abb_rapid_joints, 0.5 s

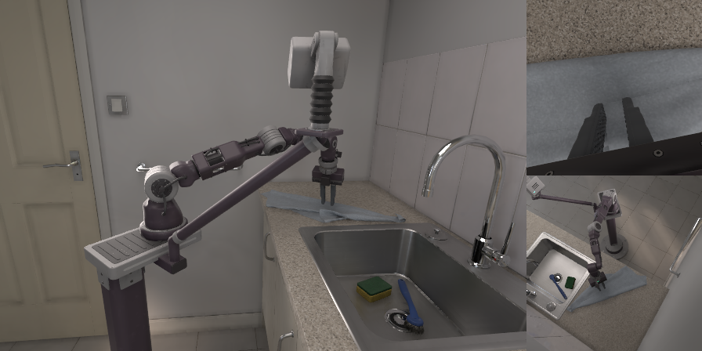R joints 31 69 47 42 -40 64 -17, 709 -203 952, 28 7 -96, 24 -97 0, 24. Camera -315 -684 1359, 76 60 -27, 62 -78 2
MoveAbsJ [31.2,69.5,47.3,42.0,-39.5,64.2,-16.6], vmax, fine, tool0;
g_MoveTo 24.2;

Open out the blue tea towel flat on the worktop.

MoveAbsJ [30.1,71.8,47.2,39.5,-40.1,63.9,-17.2], vmax, fine, tool0;
